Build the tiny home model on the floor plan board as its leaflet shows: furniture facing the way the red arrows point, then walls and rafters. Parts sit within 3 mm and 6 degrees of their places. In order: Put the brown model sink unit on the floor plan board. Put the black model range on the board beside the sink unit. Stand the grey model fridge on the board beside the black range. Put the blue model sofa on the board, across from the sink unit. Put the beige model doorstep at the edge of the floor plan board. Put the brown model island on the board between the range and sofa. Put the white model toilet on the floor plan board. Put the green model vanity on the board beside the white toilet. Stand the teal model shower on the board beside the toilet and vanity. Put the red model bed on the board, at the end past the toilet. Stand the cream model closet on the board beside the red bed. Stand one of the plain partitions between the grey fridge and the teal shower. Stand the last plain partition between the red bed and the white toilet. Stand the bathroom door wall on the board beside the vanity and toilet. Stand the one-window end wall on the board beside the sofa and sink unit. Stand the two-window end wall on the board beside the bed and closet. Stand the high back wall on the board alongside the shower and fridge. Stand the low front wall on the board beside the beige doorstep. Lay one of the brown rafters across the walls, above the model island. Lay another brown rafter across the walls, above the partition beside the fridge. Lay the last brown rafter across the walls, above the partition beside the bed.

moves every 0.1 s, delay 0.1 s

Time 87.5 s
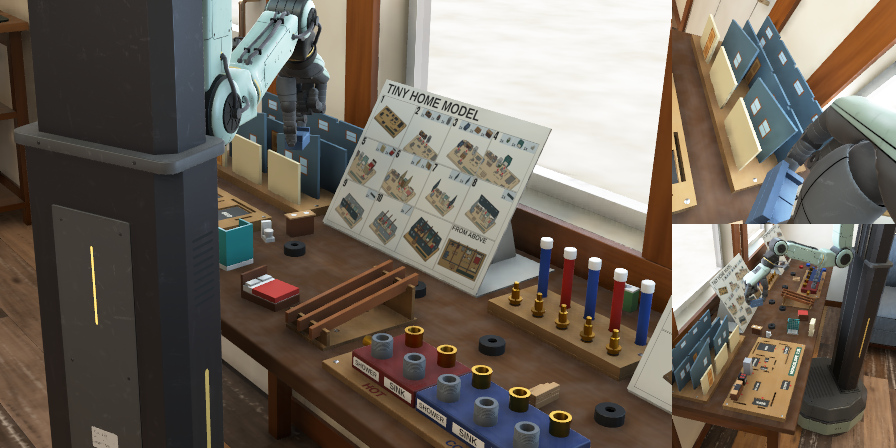C521 R477634722500600501522499598035t520519649i520593650m508554576r486552567e449595611

R460503535501510500500
R459505535500510501500
R458506534500510501500
R458507533501510500500
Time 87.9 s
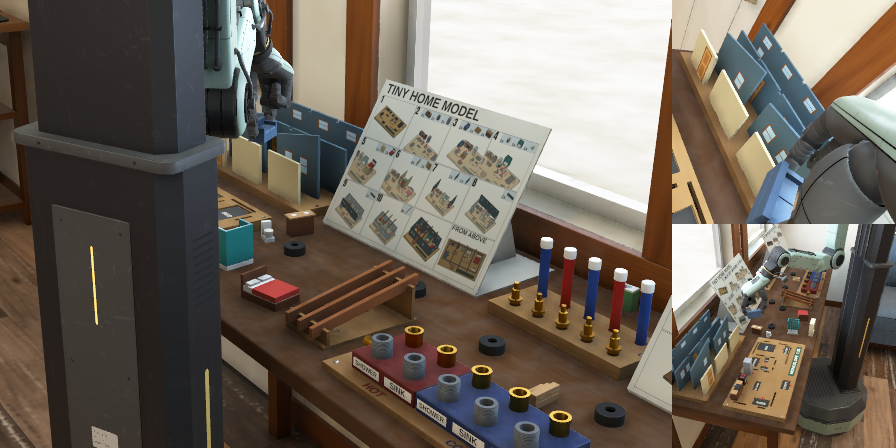C521 R460635737500600500537500593035t520519649i520593650m508554576r486552567e452596623

R469506524501507500500
R486502510
Rt502511499
hold
